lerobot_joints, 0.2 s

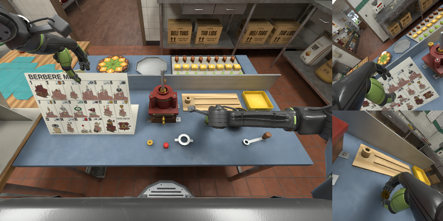R joints 71 48 -106 116 26 -79 110, 445 -211 31, 0 0 -100, 91 -41 0, 19, tips 15 30 124, 24 64 125, 6 63 125, -10 43 56, -22 42 51. L joints 117 70 -95 123 79 -79 54, 443 274 343, 0 0 -100, -100 0 0, 42, tips 15 -18 125, 24 -75 126, 6 -75 125, -9 -40 66, -21 -39 60. Torso joints 459. Base. Head 0 54. Camera 96 1 618, 58 0 -81, 0 -100 0
{"right_j1.pos": 70.6, "right_j2.pos": 47.5, "right_j3.pos": -105.9, "right_j4.pos": 115.9, "right_j5.pos": 26.3, "right_j6.pos": -79.4, "right_j7.pos": 109.8, "right_grip.pos": 20, "right_thumb_x.pos": 15.2, "right_thumb_y.pos": 29.6, "right_thumb_z.pos": 124.2, "right_index_x.pos": 23.8, "right_index_y.pos": 64.2, "right_index_z.pos": 125.2, "right_middle_x.pos": 6.4, "right_middle_y.pos": 63.1, "right_middle_z.pos": 125.1, "right_ring_x.pos": -10.0, "right_ring_y.pos": 43.2, "right_ring_z.pos": 55.7, "right_little_x.pos": -22.0, "right_little_y.pos": 42.0, "right_little_z.pos": 51.0, "left_j1.pos": 117.0, "left_j2.pos": 70.1, "left_j3.pos": -95.4, "left_j4.pos": 123.0, "left_j5.pos": 78.9, "left_j6.pos": -79.3, "left_j7.pos": 54.2, "left_grip.pos": 44, "left_thumb_x.pos": 14.9, "left_thumb_y.pos": -17.8, "left_thumb_z.pos": 124.8, "left_index_x.pos": 24.2, "left_index_y.pos": -75.2, "left_index_z.pos": 125.7, "left_middle_x.pos": 6.1, "left_middle_y.pos": -75.5, "left_middle_z.pos": 125.2, "left_ring_x.pos": -9.4, "left_ring_y.pos": -40.0, "left_ring_z.pos": 65.6, "left_little_x.pos": -21.4, "left_little_y.pos": -38.7, "left_little_z.pos": 59.7, "t1.pos": 459.4, "forward.pos": 0.0, "left.pos": 0.0, "turn_left.pos": 0.0, "pan.pos": 0.1, "tilt.pos": 54.4}

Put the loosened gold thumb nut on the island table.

{"right_j1.pos": 68.9, "right_j2.pos": 46.9, "right_j3.pos": -106.1, "right_j4.pos": 114.4, "right_j5.pos": 24.5, "right_j6.pos": -78.5, "right_j7.pos": 110.5, "right_grip.pos": 5, "right_thumb_x.pos": 17.0, "right_thumb_y.pos": 43.4, "right_thumb_z.pos": 120.3, "right_index_x.pos": 22.3, "right_index_y.pos": 56.1, "right_index_z.pos": 122.5, "right_middle_x.pos": 6.1, "right_middle_y.pos": 58.9, "right_middle_z.pos": 123.7, "right_ring_x.pos": -9.7, "right_ring_y.pos": 42.6, "right_ring_z.pos": 56.0, "right_little_x.pos": -21.6, "right_little_y.pos": 42.0, "right_little_z.pos": 51.2, "left_j1.pos": 116.9, "left_j2.pos": 70.2, "left_j3.pos": -95.4, "left_j4.pos": 123.0, "left_j5.pos": 78.9, "left_j6.pos": -79.3, "left_j7.pos": 54.2, "left_grip.pos": 44, "left_thumb_x.pos": 14.6, "left_thumb_y.pos": -18.4, "left_thumb_z.pos": 124.5, "left_index_x.pos": 24.2, "left_index_y.pos": -75.0, "left_index_z.pos": 125.7, "left_middle_x.pos": 6.0, "left_middle_y.pos": -75.6, "left_middle_z.pos": 125.3, "left_ring_x.pos": -9.5, "left_ring_y.pos": -40.4, "left_ring_z.pos": 65.7, "left_little_x.pos": -21.2, "left_little_y.pos": -38.6, "left_little_z.pos": 59.7, "t1.pos": 459.3, "forward.pos": 0.0, "left.pos": 0.1, "turn_left.pos": 0.0, "pan.pos": 0.1, "tilt.pos": 54.4}
